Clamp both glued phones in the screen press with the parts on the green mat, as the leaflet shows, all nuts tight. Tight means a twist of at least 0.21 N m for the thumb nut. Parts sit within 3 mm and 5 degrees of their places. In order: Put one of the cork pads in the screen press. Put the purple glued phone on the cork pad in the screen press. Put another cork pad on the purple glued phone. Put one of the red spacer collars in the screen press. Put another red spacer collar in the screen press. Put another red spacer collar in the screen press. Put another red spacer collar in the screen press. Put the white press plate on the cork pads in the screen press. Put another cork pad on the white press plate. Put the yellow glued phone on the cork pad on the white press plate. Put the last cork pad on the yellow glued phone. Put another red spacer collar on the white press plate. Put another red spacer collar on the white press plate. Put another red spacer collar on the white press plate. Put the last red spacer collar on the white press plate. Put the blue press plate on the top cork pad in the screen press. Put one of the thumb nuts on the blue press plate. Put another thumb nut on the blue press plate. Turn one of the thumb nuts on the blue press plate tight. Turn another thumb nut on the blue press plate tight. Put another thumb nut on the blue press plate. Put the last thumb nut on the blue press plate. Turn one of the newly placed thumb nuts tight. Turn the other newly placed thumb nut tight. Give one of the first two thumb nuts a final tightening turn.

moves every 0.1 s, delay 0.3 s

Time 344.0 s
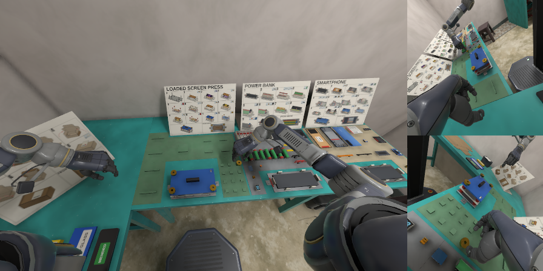C549 R550651341499600500403499475024t515520624i515574626m506543574r490540566l479539560e610594284 L411624305500600500403500474021t515479625i515428625m506457574r490460566l479461560e376555228

hold
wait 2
R500507498
R500515498
R500518498
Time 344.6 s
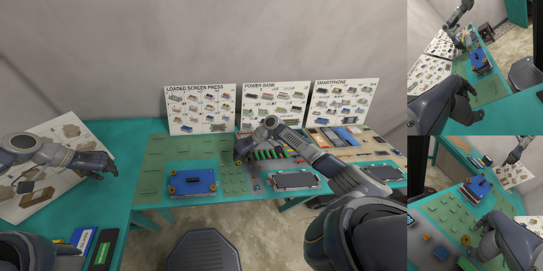C549 R551652341500600500403500474024t515520624i515574626m506543574r490540566l479539560e610594284 L411624305500600500403500474021t515479625i515428625m506457574r490460566l479461560e376555228

R500516498t501504501i500495500
R501511499t500507501i500492500
R501506499t501505499i501495499m500500499l500500499
Rt500503500i500497500m500500501
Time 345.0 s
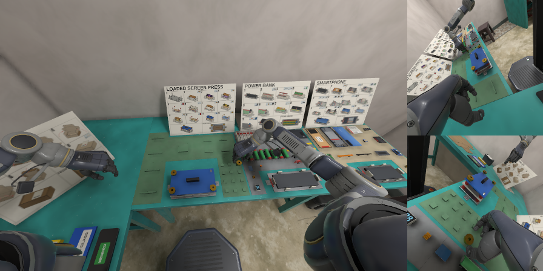C549 R551657341500600500403500474024t515520624i515574626m506543574r490540566l479539560e608596283 L411624305500600500403500474021t515479625i515428625m506457574r490460566l479461560e376555228

Rt500502500i500498500m500500501
R500500499t500506499i500494499m500500499r500500499
Rt501510498i501490498m500500497r500500497l501501498
Rt501511497i501490497
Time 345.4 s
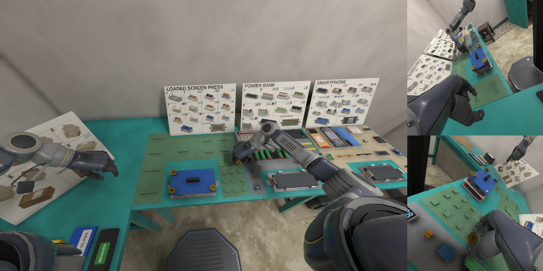C549 R551661341500600500403500474015t515525624i516568625m506543574r490540566l479539559e608598283 L411624305500600500403500474021t515479625i515428625m506457574r490460566l479461560e376555228

Ri501490497m500500497r500500497l501501497
R500498499t500510498m500500497r500500497
R498491498500499500500m500500497l500500498e503493504
R495483497500497500500m500500497r500500497l500500498
